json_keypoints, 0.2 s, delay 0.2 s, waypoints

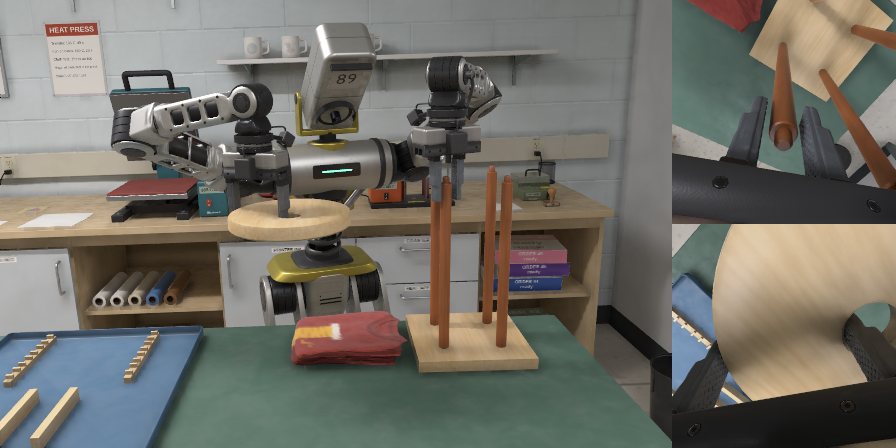R 401 -237 292, 0 1 -100, 67 74 0, 91. L 511 86 327, 0 1 -100, -5 100 1, 29. Base. Camera 1479 -404 553, -93 27 -25, 29 96 -3
{"right": {"points": [401.3, -238.0, 412.0, 363.9, -278.4, 291.7, 438.3, -195.6, 292.2]}, "left": {"points": [511.0, 84.9, 446.5, 510.0, 110.3, 326.7, 512.3, 61.2, 326.3]}, "base": [0.0, 0.0, 0.000]}

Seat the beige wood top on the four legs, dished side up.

{"right": {"points": [399.9, -238.1, 414.4, 366.9, -274.7, 293.9, 434.5, -199.5, 295.0]}, "left": {"points": [510.7, 85.1, 447.2, 489.9, 98.7, 327.2, 531.8, 72.9, 327.1]}}
